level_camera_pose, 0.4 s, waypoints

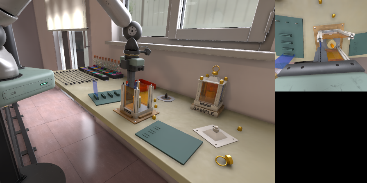R -21 193 634, 0 100 0, 68 0 -73, 1. Base. Camera 1052, 2 33 94, 100 -5 0
R495548409500600500568500427001 B500500500

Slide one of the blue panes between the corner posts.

R495548409500600500568500427014
